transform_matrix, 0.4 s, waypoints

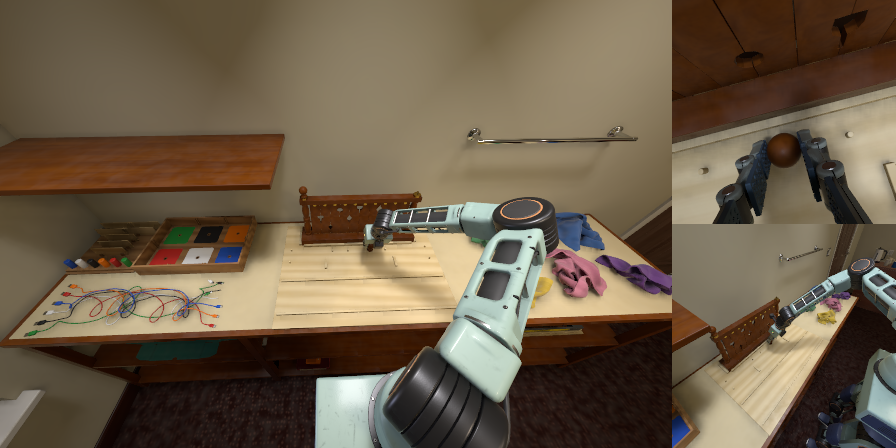R 627 -49 58, 42 0 -91, 0 -100 0, 31. Base. Camera 2 131 813, 71 -3 -71, -4 -100 0
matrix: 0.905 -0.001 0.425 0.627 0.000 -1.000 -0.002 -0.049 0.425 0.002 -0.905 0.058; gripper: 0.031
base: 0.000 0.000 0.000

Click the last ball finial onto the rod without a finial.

matrix: 0.904 0.013 0.428 0.637 0.014 -1.000 0.000 -0.130 0.428 0.006 -0.904 0.189; gripper: 0.020
